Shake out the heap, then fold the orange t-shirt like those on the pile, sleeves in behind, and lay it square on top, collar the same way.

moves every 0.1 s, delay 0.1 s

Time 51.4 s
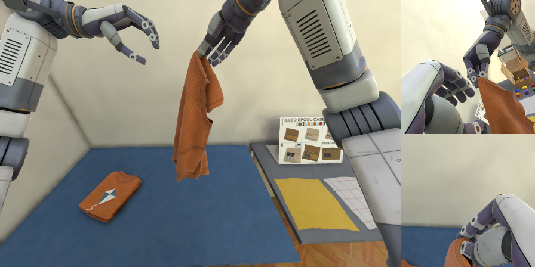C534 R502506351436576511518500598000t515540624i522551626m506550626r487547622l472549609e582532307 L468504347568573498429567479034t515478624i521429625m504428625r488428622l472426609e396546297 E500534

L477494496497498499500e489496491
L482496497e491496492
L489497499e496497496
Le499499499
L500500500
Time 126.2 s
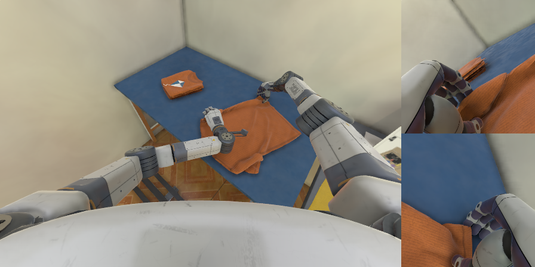C557 R595646409500600500476500597040t515520624i521575625m504574625r487574622l472576609e588574309 L518642368484577562520564426029t515475624i521432625m504431625r488431621l472429609e453608292 E500557

Rt500509498i500494499m500494499r500495500l501495500 L500499501
Rt500500501i500497500m500496500r500494500l501494500 L500499500
Rt499496501i500499500 L500498500
Rt499495502i500500501r500496500l500496500
Rm500498500r500497500l500497500
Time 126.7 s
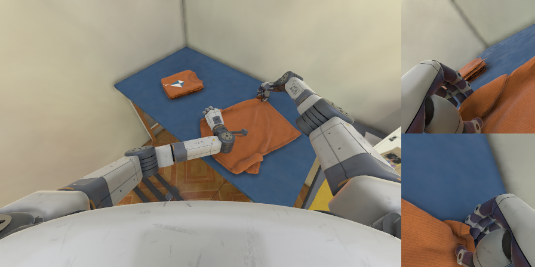C557 R595646408500600500476500597019t516532622i521566624m504565624r487564622l473566609e588574309 L518641368484577562520564426029t515475624i521432625m504431625r488431621l472429609e453608292 E500557

Rt500497501
Rm500499501r500498500l500498500 L500500500
Rm500499501r500498500l500498500
Rt500498501
hold
Rm500499500r500499500l500499500
Rt500499500i500499500r500498500l500498500
R500498500m500499500 L500497500497500500500
R500494500 L501493500493500499500e497495505
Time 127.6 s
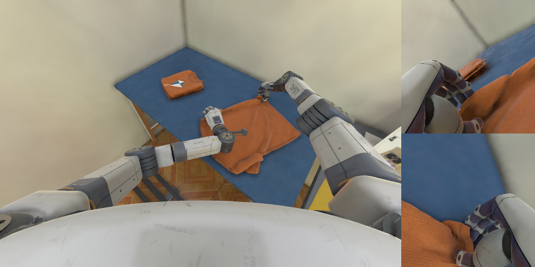C557 R595646409500600500476500597021t515528624i521567625m504562625r488559622l473561609e588574309 L518641368484577562520564426029t515475624i521432625m504431625r488431621l472429609e453608292 E500557

R500491500 L501488500490500497500e496493507
R501488500t500499500i501501500m500505500r500505500l500505500 L500486500488500497500
R500486500t500491500i501509500m500513500r500517500l500517500 L499486501486500496500
R500485500i500509500m500513500l499516500 L499485503484500496500
R499484500l500512500 L499484505482501496500
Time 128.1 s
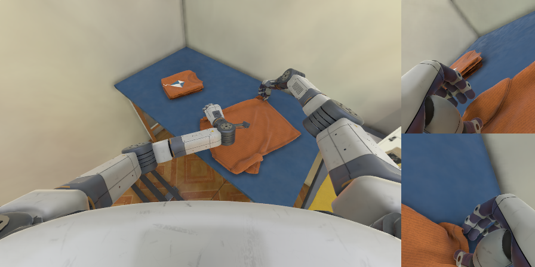C557 R595642409501600500476500597027t515526624i521568625m504566625r487564622l472566610e593573307 L519637368487587548522550416029t515475624i521432625m504431625r488431621l472429609e451606294 E500557

R500483499501500501500 L498483508481502496500
R498483499502500501500 L496485511482502496500
R498484499502500501500 L495486514483502496500
R497485499502500501500 L495488516484502496500
R497487499502500501500 L494490517486501496500e503483514
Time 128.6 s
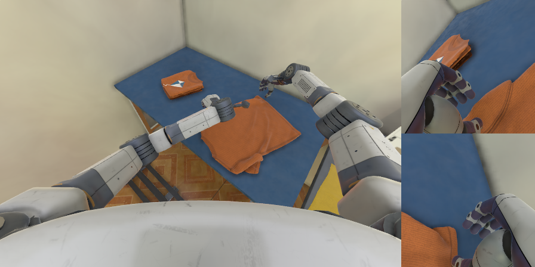C557 R594634408500600502476498597042t515519624i521575625m504575625r487575622l472578610e600571304 L517630371495598520522521405029t515475624i521432625m504431625r488431621l472429609e452601299 E500557

R497489499502500500500 L494492517488501497500e502482514
R497491499 L495493515489501498500e501481514
R498493500501500500500 L497495510493501499500
hold
hold
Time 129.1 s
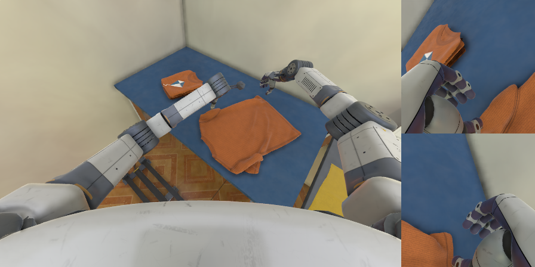C557 R593628408499600505476495597042t515518624i521575625m504575625r487575622l472578610e605570302 L515626377500600500520500402029t515475624i521432625m504431625r488431621l472429609e453592305 E500557

hold
R496500506499502500500t500505500i500495500m500495500r500496500l500497500 L499503503500499500500t500502500i500498500m500499500r500498500l500498500
R493500512497505500500 L498505508500497500500e501493504
R490500516496506500500t500504500i500499500m500499500l500496500 L498506511500496500500e501490506
R491501515496506499500t501512498i500495499m500497499 L497505511500496500500e501490506
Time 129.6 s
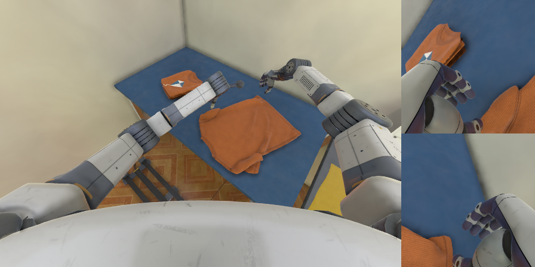C557 R592628410499600504479496598035t515522624i521572625m504572625r488572622l472576610e601569305 L515626379500600500522500402031t515476624i521430625m504430625r488429621l472427609e453592306 E500557

R494500510498504499500t500502500i500498500m500498500 L498504506
Rt500507498i500494499m500496499
R501500500t499494501i500502500m500501500
hold
Ri500503501
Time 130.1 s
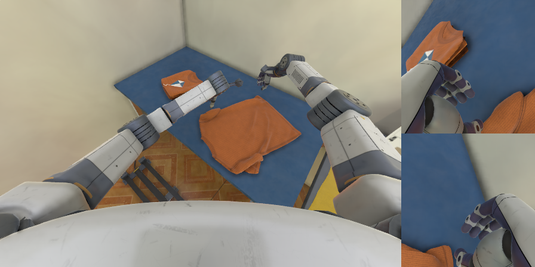C557 R590628414500600500485500599024t515529623i521567624m504569625r488571622l472574610e593567310 L514628381500600500525500403032t515477624i521430625m504430625r488429621l472427609e454589308 E500557

R500503500 L499502501
R500509500e499506501 L500509500e500508500
R500518500e499514501 L500518500e500517500
R500525501e498522501 L501526500e500524499
R500527501e498525501 L500527501e500525499
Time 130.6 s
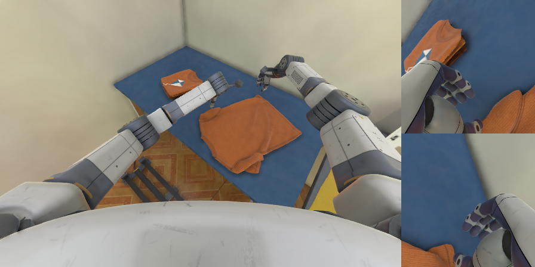C557 R590629414500600500485500599032t515523624i521570625m504571625r488571622l472574610e592567310 L514629382500600500525500403032t515477624i521430625m504430625r488429621l472427609e454589308 E500557

R500524500e499523500 L500524500e500524500
R500518499e502520500 L500518500e499521501
R501509500e503513499 L500509500e500514501
R500502500 Le499506501
L500499500
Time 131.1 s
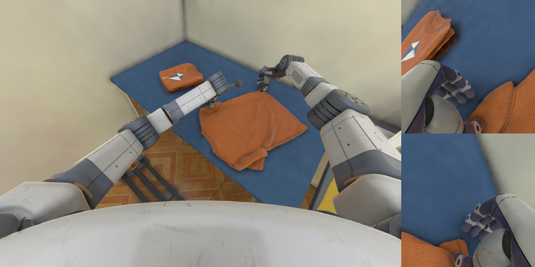C557 R590629414500600500485500599032t515523624i521570625m504571625r488571622l472574610e592567310 L514628382500600500525500403032t515477624i521430625m504430625r488429621l472427609e454589307 E500557

hold
hold
hold
R500505500 L500505500
R500509500 L500509500500500499500e498499501
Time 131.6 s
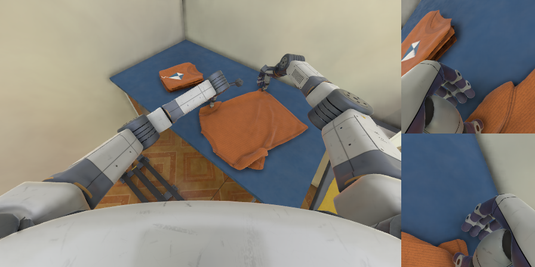C557 R590628414500600500485500599032t515523624i521570625m504571625r488571622l472574610e593566310 L514628382500600500525500403032t515477624i521430625m504430625r488429621l472427609e454589308 E500557

R500512500499500500500 L501512500e497498501
R500511500 L500511501e497497502
R500508500 Le499499501
hold
L500503500
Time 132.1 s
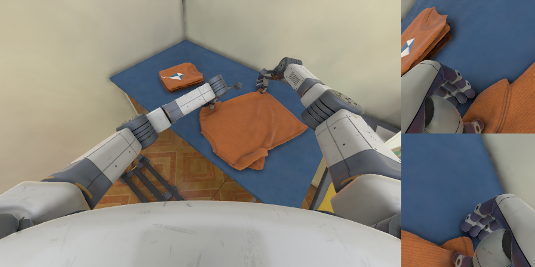C557 R590632414500600499485501599032t515523624i521570625m504571625r488571622l472574610e589568311 L515632382501600500525500403033t514477624i521430625m504430625r488429621l472427609e453588308 E500557

hold
Lt501499500
hold
hold
R501502501t501500501
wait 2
Lt501499501
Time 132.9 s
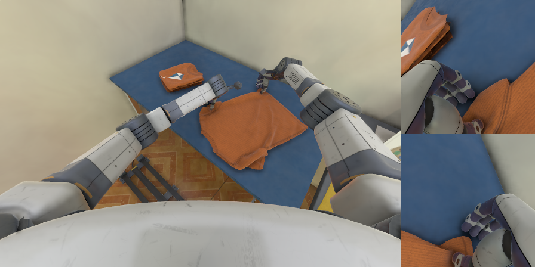C557 R590632414500600499485501599032t516523625i521570625m504571625r488571622l472574610e588568312 L515632382501600500525500403032t515477624i521430625m504430625r488429621l472427609e453588308 E500557

hold
Rt499500500
Rt499507499i500495500m500496500r500494500l500496500 Lt501493500i500505500m500505500r500504500l500505500
R500503500 L500504499
R500503499i500494500m500496501r500494500l500496500 L500504498t500493499i500505500m500505500r500504500l500505500
Rt500504500i500494500m500496500r500494500l500495500 L500504498t500493499i500505500m500505500r500504500l500505500
R501503499t500504500i500494500m500495500r500494500l500495500 L500504498i500505500m500505500r500504500l500505500
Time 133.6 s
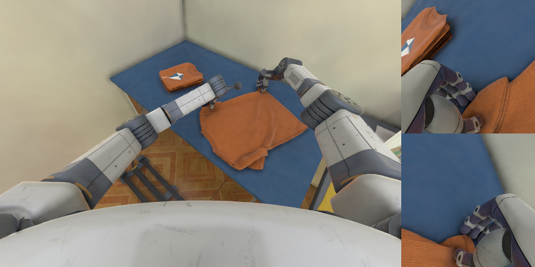C557 R590632414500600499485501599022t515529624i521565626m504567626r488565622l472569610e589568311 L515631381501600500525500403022t515471625i521435625m504435625r488433621l472432609e453588308 E500557

R500502499i500494500m500494500r500494500l500494500 Li500505500m500505500r500504500l500506500
R500503498t500504500i500494500m500495500r500494500l500494500 L500503498t500496500i500505500m500505500r500504500l501506500
R500503498t500504500i500494500m500495500r500494500l500494500 Lt500496500i500505500m500505500r500504500l501506500
Rt500504500i500494500m500495500r500494499l500494499 L500503498t500496500i500505500m500505500r500504500l500506500
R501503499t500505500i500494500m500495500r500494499l500493499 L500503498t500496500i500506500m500505500r500504500l500505500
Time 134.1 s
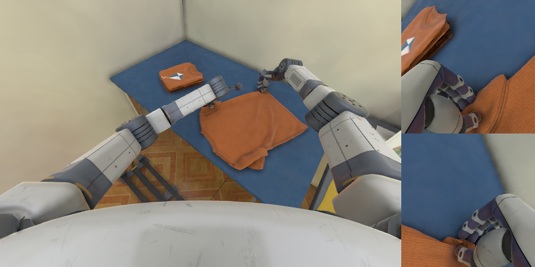C557 R590632413500600499485501599009t515533624i521556626m504559625r487555622l472560610e592569310 L515631380501600500525500403008t515466624i521442626m504443625r488439621l473441609e452589308 E500557

R500503499t500505500i500493499m500495500r500494500l500494500 L500504498t500495500i500506500m500505500r500504500l500505500
R501503498t500506500i500493498m500494500r500495500l501495500 L500503498t500495500i500507499m500505500r500504500l500506500
Rt500506500m500494500r500496500l501495500 L500503498t500495500i500508498m500506500r500504500l500506500
R501503499t500507499m500494499l501495500 L500504498t500494500m500506500r500505500
R501504498t500505499i500497499m500499499 Lt500497499i500504499m500502499r500508500
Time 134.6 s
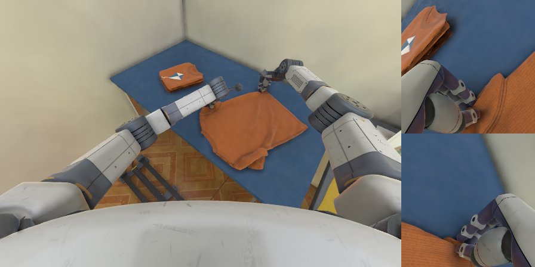C557 R590632412500600500485500599000t515537626i521551626m504551626r487548622l473551609e594569309 L515631379501600500525500403000t515462625i521447626m504449627r487445621l472450610e452589308 E500557

R501504499t502517494i499490496m500496497 Lt501484494i499511496m500506496
Rt503528488i498483493m501493496 Lt503472488i498518493m501509495
Rt504535482i497479490m501490495 Lt504465483i497522490m501512494
L500504500m501511494
hold
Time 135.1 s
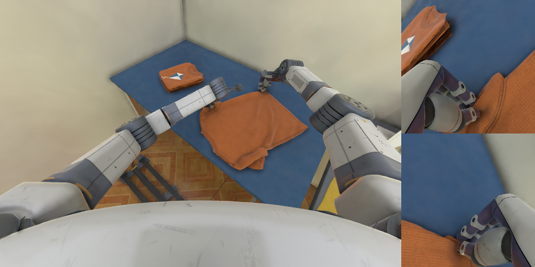C557 R590632412500600500485500599000t515540625i522552626m504551626r487547622l473549609e595569308 L515631379501600500525500403000t514460625i522447626m503450626r487453621l472451609e452589308 E500557

Li497522490
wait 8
R500499500502500500500 L500499499501500501500
R500496499503499501500 L500495499503500501500
R501492498505498501500 L501490497505500501500
R502489497506498501500 L502487496506500501500
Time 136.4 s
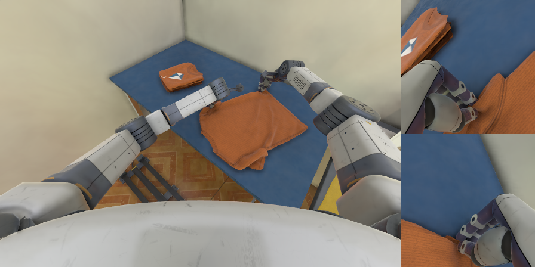C557 R590632411499600502484498599000t515541624i522552626m504551626r487547622l473549609e597569306 L515630378500600503525503403000t514459624i522448626m502450626r488453621l472451609e452590307 E500557

R503487496507498501500 L504484493506500502500
R504488494508497502500 L505484492507500502500
R505489493508497502500 L507484490508500502500
R506489490508497502500 L507485487508500502500
R507488488508497502500 L509485484508500503500e501498501
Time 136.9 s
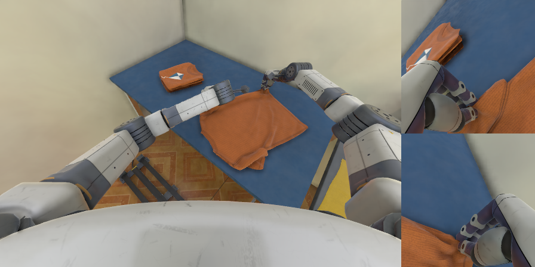C557 R592626409497599514480485597000t514541624i522552626m504551626r487547622l473549609e608570299 L517623375497599515525515404000t514459624i522448626m502450626r488453621l472451609e450590307 E500557

R508490486508497502500 L509487482508500502500
R509492486507498502500 L510488481507500502500
R509494487506498502500 L510491481506500502500
R508495488505498502500 L509492482505500502500
R507497489505498501500 L508494485504500501500
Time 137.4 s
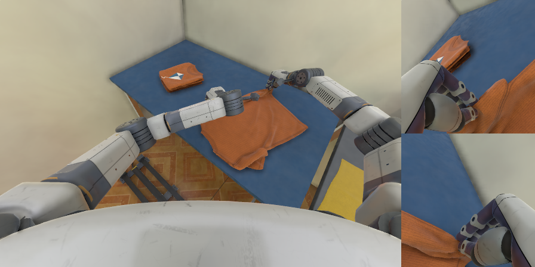C557 R596621403493596526477473593000t514541624i522552626m504551626r487547622l473549609e619570289 L522617366493596527524528407000t514459624i522448626m502450626r488453621l472451609e451590307 E500557

R505498493 L505496490
R502500497t505532484 L502499496501499500500
hold
hold
hold
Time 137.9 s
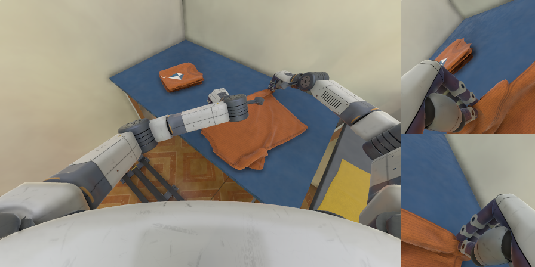C557 R597621401493595529476470592000t514541624i522552626m504551626r487547622l473549609e622571285 L524615363493595530525531408000t514459624i522448626m502450626r488453621l472451609e453591306 E500557

hold
hold
R500499499
hold
hold
R499500500
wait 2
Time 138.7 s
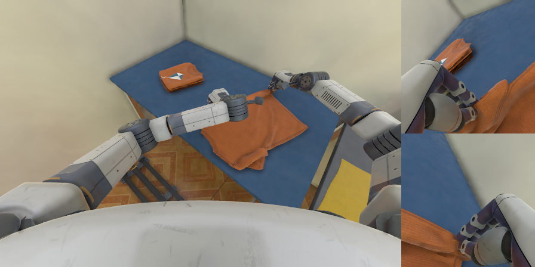C557 R597620401493595529476470592000t514541624i522552626m504551626r487547622l473549609e622571285 L524615363493595530525531408000t514459624i522448626m502450626r488453621l472451609e453591306 E500557

R502500497501500501500 L503500495501501500500e499497502
R504500493503500501500 L505501490502501501500e500495503
R507501490504499501500 L507502485503501501500
R508502489505499501500 L509502484504501501500
R508503488505498502500 L510504482504501501500
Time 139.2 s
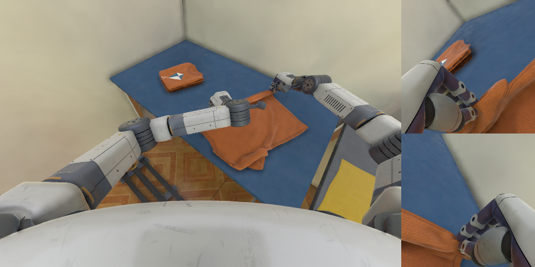C557 R599621398491594533475466591000t514541624i522552626m504551626r487547622l473549609e625571282 L526616359492594533523533409000t514459624i522448626m502450626r488453621l472451609e453590307 E500557

R508504487506498502500 L510505482504502501500
R508505486506498502500 L510508481504502501500
R508506487507499502500 L510508481505502501500
R507507488506499502500 L509510482505501501500
R507509489506500502500 L508512484504501501500
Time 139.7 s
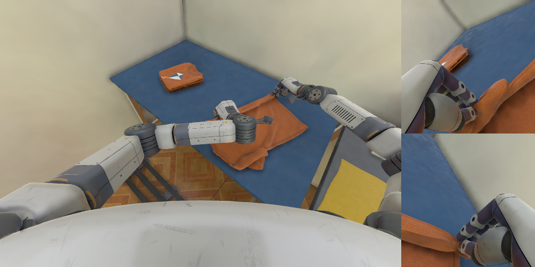C557 R603623392487590542474456586000t514542624i522551626m504551626r487547622l473549609e629573273 L531619351492591540520541411000t514459624i522448626m502450626r488453621l472451609e456593304 E500557

R505510491505500502500 L507513487503501501500e506504496
R505510492505500501500 L505513489503501501500
R504509494504500501500 L504512491
R504509495503500501500 L504511493502500501500
R502506497 L503507496
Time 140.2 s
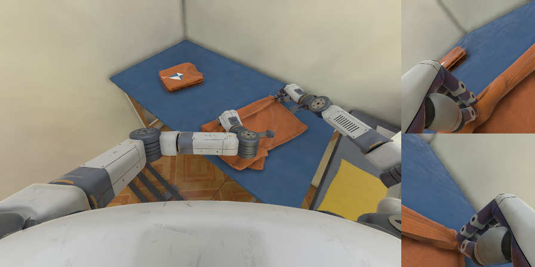C557 R605627388485586549475448582000t514542624i522551626m504551626r487547622l473549609e630578267 L533625345491589545518546413000t514459624i522448626m502450626r488453621l472451609e458596302 E500557

hold
hold
hold
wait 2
R500500501 L499500502
R499500502 L498501503
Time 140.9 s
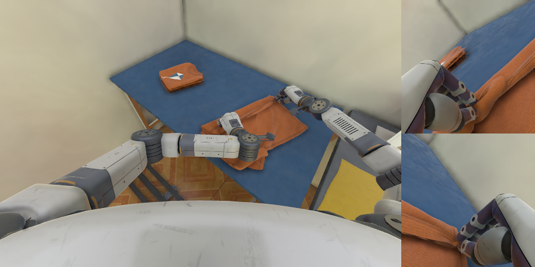C557 R605628388485585550476448582000t514542624i522551626m504551626r487547622l473549609e629581266 L534626344490588546518547413000t514459624i522448626m502450626r488453621l472451609e459597301 E500557

R498501503 L497501505
R498502504 L497501506
R498502503 L497501506
R499501503 L497501505
L498501503
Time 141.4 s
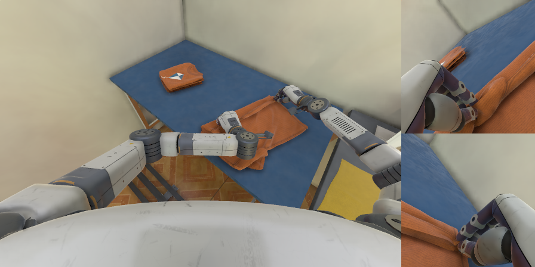C557 R605629389485585550476448582000t514542624i522551626m504551626r487547622l473549609e628582267 L533626346490588546518547413000t514459624i522448626m502450626r488453621l472451609e458597301 E500557

hold
hold
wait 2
Rt504525488i497485493m500494496r500503500l499503500 Lt504474488i498516493m503507496r500497501l500497500
Rt502507496i499502499m500504498r500507500l498509501 L500499500t503493496i499500499m502494500r499491501l499490501
R500499500t501491500i500510500m500511500r499516501l499515500 Lt501509499i498491499m501487500r500488500l500485500
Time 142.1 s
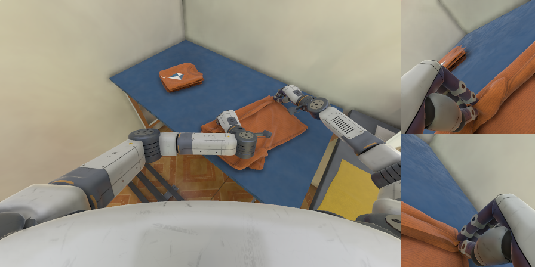C557 R605629389485585550476448582000t513542624i520552626m504552625r487548621l473550609e628582267 L532627347490588546518547413000t515458624i525449626m503450626r487451622l472450609e458597301 E500557

Rt502486501i502513501m500512500r500512500 Lt500514500i496489499m501486500r500486500
Rt502484501i501512499m500511500 Lt501516501i498486499m501489499l501494499
Rt500492501i500506499m500505500r501505500l501506500 Lt500509501i499492500m501496500r500494500l500495500
Rt500498500i500501499m500501500 Lt500502501i499497501l500496500
Rr500503500 Li500501500
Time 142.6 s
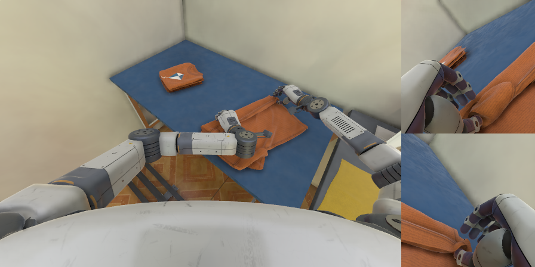C557 R605628389485585550476448582023t515528624i521566625m504566625r488563622l472566609e628582267 L532626347490588546518547413024t515473624i521434625m504435625r487436622l472435609e458597301 E500557

Ri500499500 Lr500499500
Re502496501 L500499500t500499500
R499499500
R500498500 L500498500
R500498500
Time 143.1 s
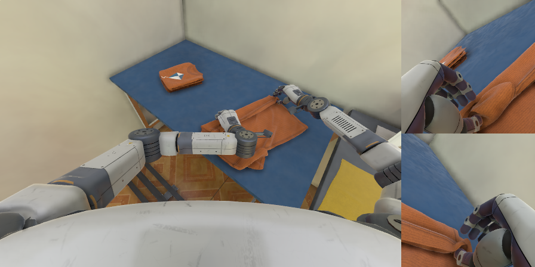C557 R604628389485585550476448582021t515529624i521565625m504565625r487565622l473567610e629580267 L532626347490588546518547413021t515471625i521435625m504435626r487435622l472433609e458597302 E500557

L500499500
R500499500 L500499500
hold
hold
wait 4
R501498498 L501498497499500499500
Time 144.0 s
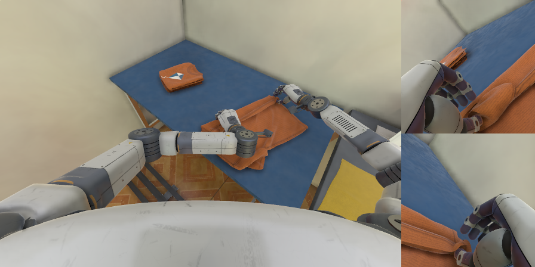C557 R605627389485585550476448582021t515529624i521565625m504565625r487565622l473567610e629580267 L532625347490588546518547413021t515471625i521435625m504435626r487435622l472433609e458597302 E500557

R503496496498500499500 L502496494498500499500
R504494495497500499500 L503493492497500499500
R504492494497500499500 L503492492497500500500
R505491491497500499500 L503490494497500500500
R507488490496500499500 L503487496495500499500e503492505
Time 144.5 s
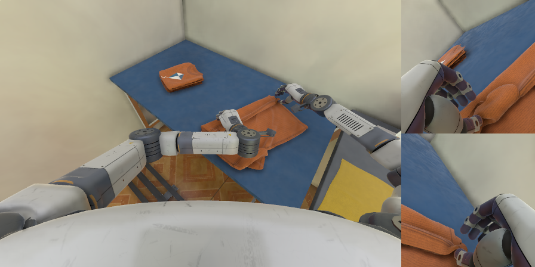C557 R606625387486587547475451583021t515529624i521565625m504565625r487565622l473567610e631575267 L533623344491590542518543412021t515471625i521435625m504435626r487435622l472433609e458597301 E500557

R508486488493500498500 L502484499490500498500e501486509
R508484488491500498500 L501482502485500497500e499481513
R508482487490500497500 L500481504482500496500e499478515
R507482486490500497500 L501480505482500496500e499476515
R507483487491500497500 L501481506484500497500e499476514
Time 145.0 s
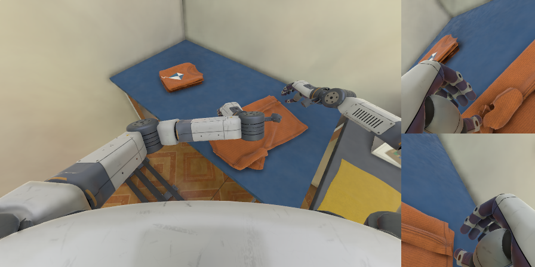C557 R610618381489593536474463589021t515529624i521565625m504565625r487565622l473567610e636565264 L534615344496597522520523405021t515471625i521435625m504435626r487435622l472433609e459590306 E500557

R507485487493500498500 L502482506486500497500e500476513
R506486489494500498500 L502485506488500497500e500480510
R505487491495500499500 L502486505490500498500e501483508
R502492495 L501491503494500499500
R501497497498500500500
